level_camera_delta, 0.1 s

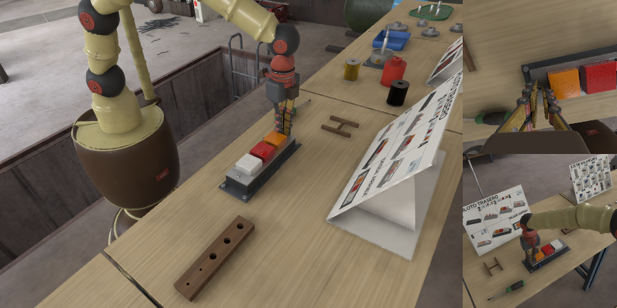R 111 564 764, 1 100 0, -75 1 -66, 8. Base. Camera 628, -5 65 76, 100 8 0

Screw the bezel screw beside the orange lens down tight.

R501500501500545500499 B500500500
